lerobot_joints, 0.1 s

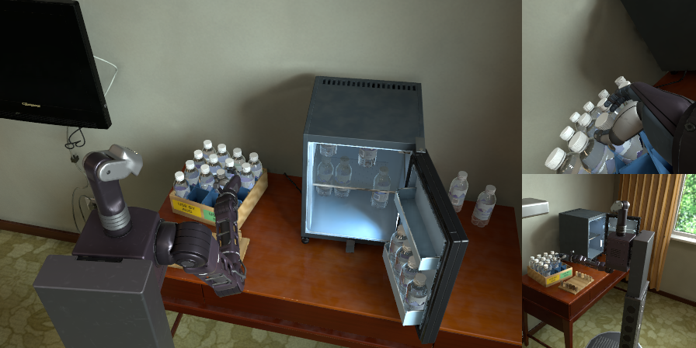R joints 17 11 -12 88 -9 -20 107, 639 -132 179, 75 64 -15, 65 -76 0, 42, tips 12 12 104, 20 66 105, 5 67 105, -9 34 54, -18 33 48. Torso joints 700. Base. Camera -762 -452 1425, 75 10 -66, 10 -99 -3
{"j1.pos": 16.7, "j2.pos": 11.1, "j3.pos": -11.6, "j4.pos": 87.8, "j5.pos": -9.0, "j6.pos": -20.3, "j7.pos": 107.3, "grip.pos": 52, "thumb_x.pos": 12.2, "thumb_y.pos": 12.3, "thumb_z.pos": 104.1, "index_x.pos": 20.1, "index_y.pos": 66.4, "index_z.pos": 105.3, "middle_x.pos": 5.1, "middle_y.pos": 66.6, "middle_z.pos": 105.2, "ring_x.pos": -8.7, "ring_y.pos": 34.3, "ring_z.pos": 54.0, "little_x.pos": -18.3, "little_y.pos": 33.1, "little_z.pos": 48.4, "t1.pos": 699.8, "forward.pos": 0.0, "left.pos": 0.0, "turn_left.pos": 0.0}

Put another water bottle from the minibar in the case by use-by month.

{"j1.pos": 14.6, "j2.pos": 14.6, "j3.pos": -11.3, "j4.pos": 96.5, "j5.pos": -6.0, "j6.pos": -26.4, "j7.pos": 107.3, "grip.pos": 52, "thumb_x.pos": 12.2, "thumb_y.pos": 11.7, "thumb_z.pos": 104.1, "index_x.pos": 20.1, "index_y.pos": 66.2, "index_z.pos": 105.3, "middle_x.pos": 5.1, "middle_y.pos": 66.4, "middle_z.pos": 105.2, "ring_x.pos": -8.7, "ring_y.pos": 34.2, "ring_z.pos": 55.0, "little_x.pos": -17.5, "little_y.pos": 33.3, "little_z.pos": 48.8, "t1.pos": 699.8, "forward.pos": 0.0, "left.pos": -0.1, "turn_left.pos": 0.0}
